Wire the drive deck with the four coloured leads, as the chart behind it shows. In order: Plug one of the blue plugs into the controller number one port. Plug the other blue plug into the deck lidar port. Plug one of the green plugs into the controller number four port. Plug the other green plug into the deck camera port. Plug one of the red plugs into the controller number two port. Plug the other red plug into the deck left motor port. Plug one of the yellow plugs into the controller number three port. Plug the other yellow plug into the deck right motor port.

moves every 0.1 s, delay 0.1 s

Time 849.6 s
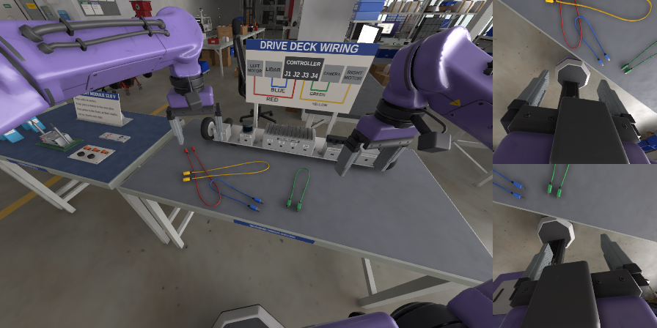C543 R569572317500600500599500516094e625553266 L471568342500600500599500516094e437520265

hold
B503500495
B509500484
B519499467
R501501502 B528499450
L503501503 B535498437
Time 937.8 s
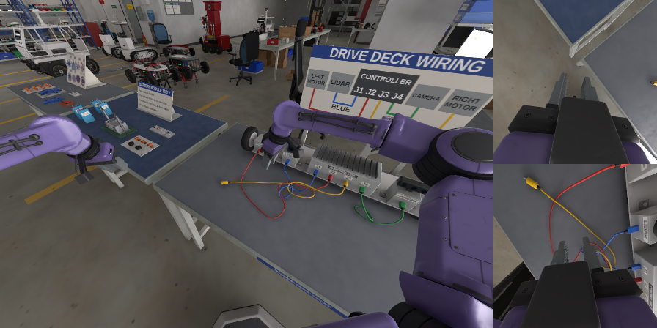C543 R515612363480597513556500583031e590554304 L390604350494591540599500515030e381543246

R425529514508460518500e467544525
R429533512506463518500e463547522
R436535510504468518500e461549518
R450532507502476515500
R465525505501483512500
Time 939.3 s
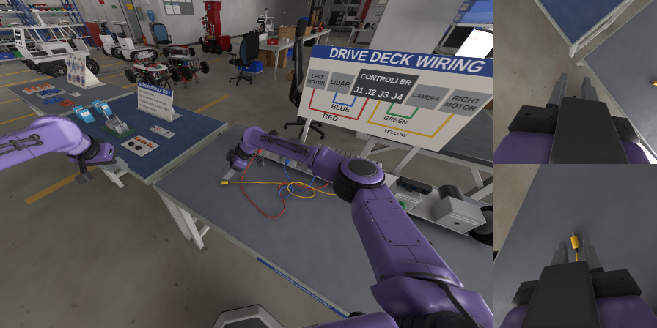C543 R478635369446584495491500600031e568580314 L390604350494591540599499515030e381543246

R498527498
R498520499
R500513500
R500507500
hold
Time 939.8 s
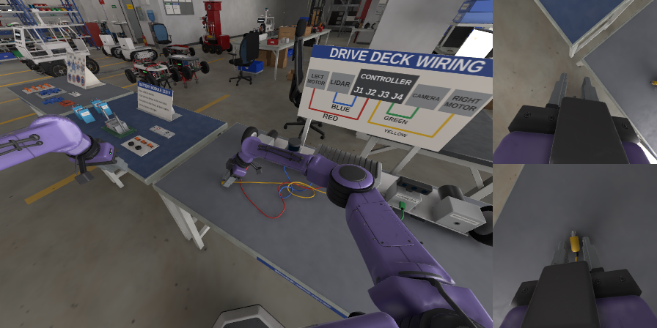C543 R478645368446584493488500599031e566584314 L390604350494591540599499515030e381543246

hold
hold
R500503500500500500470
hold
R500502501500500500500
hold
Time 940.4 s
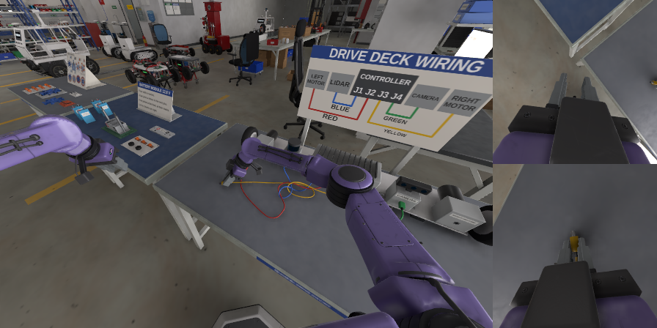C543 R477645369446584493488500599015e566584315 L390604350494591540599499515030e381543246

hold
hold
R501497500
R502490500500501500500e505497500
R507476499500504500500e514488500
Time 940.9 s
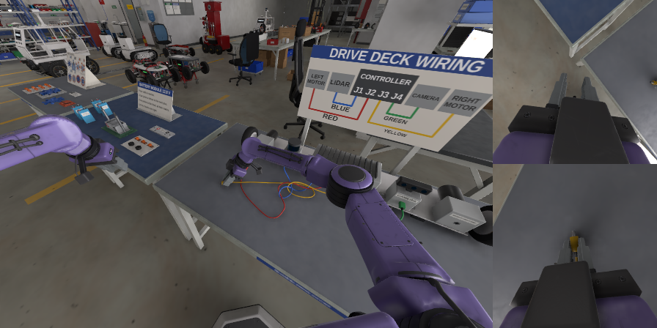C543 R478644368446584493488500599015e567583314 L390604350494591540599499515030e381543246

R513461497500508500500e526480498
R524448494501514500500
R533444491500519500500
R543447489500523500500
R551456487499524500500e557466476
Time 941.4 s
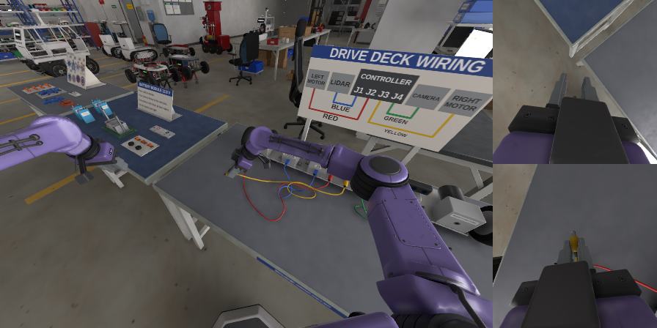C543 R488625366446584506509499600015e583571311 L390604350495591540599499515030e381543246

R560469484499524500500e561476469
R567481482499524500500e562485463
R572489481499524500500e562493457
R575493480499524500500e559499452
R575495480499524500500e555505448
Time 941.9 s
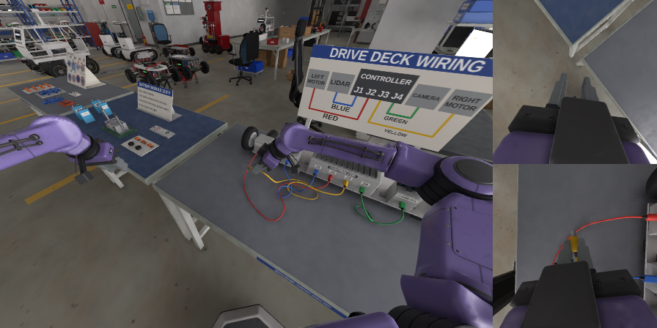C543 R515615359450583524543499590015e609564295 L390604350495591540599499515030e381543246

R576496479499524500500e550512445
R575496480499524499500e545518443
R576496479499524499500
R576496479499524499500
R576496479499524499500
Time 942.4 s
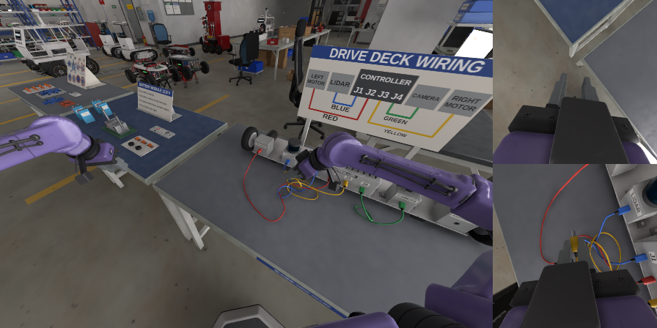C543 R547613350461583540571500570015e628572270 L390604350495591540599499515030e381543246

R574498479500524499500
R572500479500524498500
R569503478501524497500
R567504477501524496500
R566506476501523496500
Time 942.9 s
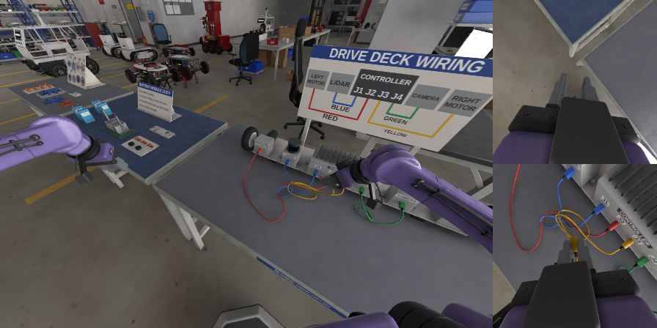C543 R577613341479583551591497542015e634587245 L390604350495591540599499515030e381543246

R566506476500523496500
R566506475500523495500
R566506475500524495500
R566506475500524495500
R566506475499523495500
